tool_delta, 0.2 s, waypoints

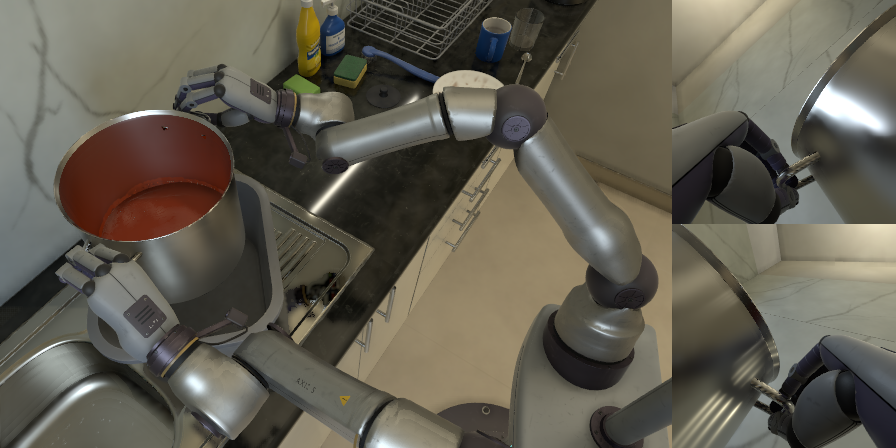R -246 557 620, -96 29 -4, -28 -95 -11, 0, tips 17 40 136, 23 55 136, 5 56 136, -12 56 134. L -316 558 335, -81 29 52, 19 95 -23, 0, tips 16 -42 136, 23 -56 136, 6 -57 136, -12 -56 134. Camera 905, 0 81 58, 100 0 0

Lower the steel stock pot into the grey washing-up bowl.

R500502498501500500500t501528487i500494498m500493496r500500500 L500498498500500500500t501470485i499510496m500504498r499499500
